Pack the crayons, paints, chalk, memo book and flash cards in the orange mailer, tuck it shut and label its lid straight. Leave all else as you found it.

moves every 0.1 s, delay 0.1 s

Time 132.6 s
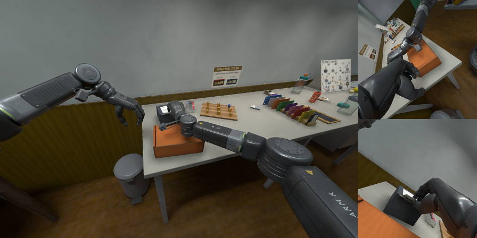C535 R486587397474567570477426563000t515541623i521553625m504553624r487551621l472552609e569567302 L449576354502600501401502484036t515479625i521428625m504428625r488427622l472425610e393542284

R495468513i499492497r500501500
R494467516r500501501l500499500
R495466517i499491496m500495498
R496464513e482474501
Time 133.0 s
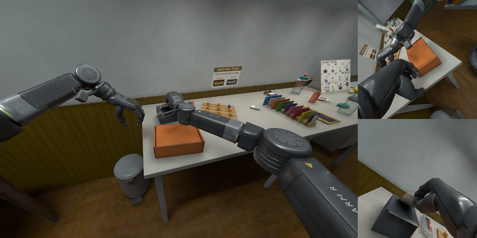C534 R484575402474567570477426563000t515543623i521553625m505554625r488549620l472552609e564560303 L449576354502600501401502484036t515479625i521428625m504428625r488427622l472425610e393542284

R498465507e487474500
R500475502
R501489500
hold
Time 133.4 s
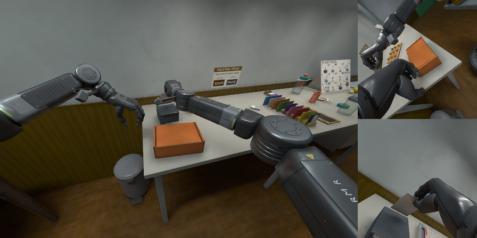C534 R482563406474567570477426563000t515542623i522553625m504554625r488549621l472551609e559550303 L449576354502600501401502484036t515479625i521428625m504428625r488427622l472425610e394542284

hold
hold
R506500478503503500500 L518491501
R512500457505505500500 L536487503
